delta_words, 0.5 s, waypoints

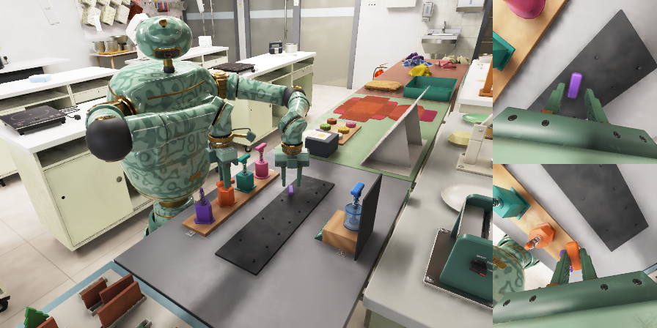R -85 466 797, 0 100 0, 43 0 -90, 20. L 127 559 930, 0 100 0, 100 0 -9, 39. Base. Camera 616, -2 46 89, 100 5 0

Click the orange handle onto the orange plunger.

R left 8 up 24 away 63 ccw 21 close 20 L right 0 tipaway 0 B500500500
